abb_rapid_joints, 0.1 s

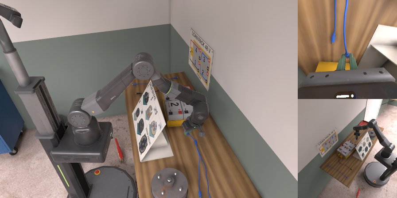R joints -6 61 61 18 72 61, 634 57 79, -24 26 -94, -88 -46 9, 12. Torso joints 523. Base. Camera 525 -834 1013, -9 79 -61, 100 7 -6
MoveAbsJ [-5.5,60.8,60.8,17.5,71.7,61.5], vmax, fine, tool0;
g_MoveTo 11.7;
Set_torso [523.2];
Set_base [0.0,0.0,0.0];

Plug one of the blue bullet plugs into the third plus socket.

MoveAbsJ [-11.0,59.2,61.2,9.4,68.6,70.1], vmax, fine, tool0;
g_MoveTo 0.2;
Set_base [0.0,0.2,0.0];
